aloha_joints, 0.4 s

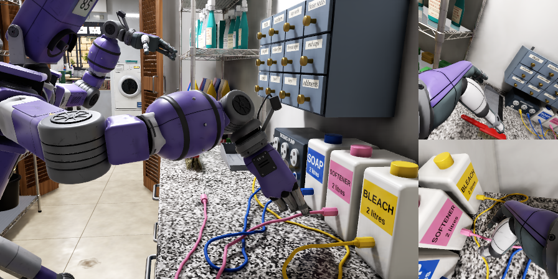R joints 106 69 -67 89 -127 79 -43, 622 -471 80, 66 21 -72, -13 -92 -38, 30, tips 15 16 124, 15 78 125, 6 44 74, -10 40 66. L joints 100 64 -8 105 91 -85 73, 499 276 388, 27 -82 -51, -95 -30 -2, 96, tips 15 12 123, 21 -106 124, 4 -106 125, -13 -107 122. Torso joints 342. Base. Camera 237 -1006 338, 33 92 -21, 94 -33 2
[1.740, 1.119, -0.144, 1.834, 1.588, -1.482, 1.266, 1.00, 0.015, 0.012, 0.123, 0.021, -0.106, 0.124, 0.004, -0.106, 0.125, -0.013, -0.107, 0.122, 1.851, 1.203, -1.173, 1.553, -2.218, 1.371, -0.744, 0.31, 0.015, 0.016, 0.124, 0.015, 0.078, 0.125, 0.006, 0.044, 0.074, -0.010, 0.040, 0.066, 0.342, 0.000, 0.000, 0.000]

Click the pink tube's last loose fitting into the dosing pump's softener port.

[1.741, 1.118, -0.145, 1.834, 1.587, -1.482, 1.267, 1.00, 0.015, 0.012, 0.123, 0.021, -0.106, 0.124, 0.004, -0.106, 0.125, -0.013, -0.107, 0.122, 1.786, 1.364, -1.167, 1.796, -2.188, 1.195, -0.888, 0.30, 0.015, 0.016, 0.124, 0.015, 0.078, 0.125, 0.006, 0.044, 0.075, -0.010, 0.040, 0.066, 0.342, 0.000, 0.000, 0.000]
